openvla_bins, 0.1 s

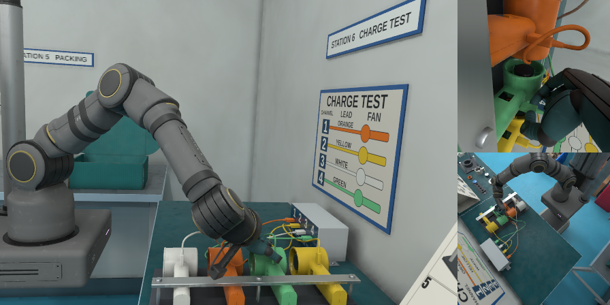R 92 201 679, 74 62 25, -22 -13 97, 3, tips 13 28 90, 15 49 94, 5 37 53. Base. Camera 356, 5 -99 -14

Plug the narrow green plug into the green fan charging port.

126 126 127 128 128 128 19 128 127 128 128 129 128 128 128 128 128 128 128
